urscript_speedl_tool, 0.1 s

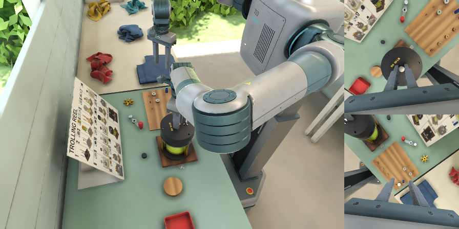R -31 608 884, 0 100 0, -84 0 55, 52. L 46 683 565, 0 100 0, 42 0 91, 21. Base. Camera 874, 2 74 67, 100 -3 0

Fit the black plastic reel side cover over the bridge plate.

speedl(in_tool([0.000, 0.000, 0.000, 0.00, 0.00, 0.00]), a=5) # right
rq_move(152) # right
speedl(in_tool([-0.002, -0.005, 0.012, 0.00, -0.01, 0.04]), a=5) # left
rq_move(255) # left
set_base([0.000, 0.000, 0.00])
